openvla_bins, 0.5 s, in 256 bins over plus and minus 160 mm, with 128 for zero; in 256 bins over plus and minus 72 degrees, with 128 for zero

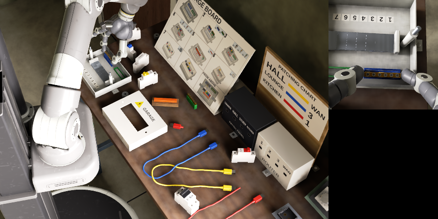R -219 -224 2051, -40 74 55, -53 -67 51, 57, tips 0 -42 176, 30 114 166, 0 38 178, -30 114 165. Camera 1521, 0 -62 -79

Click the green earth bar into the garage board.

128 115 112 128 128 128 102 128 128 128 128 134 122 128 129 128 128 135 122
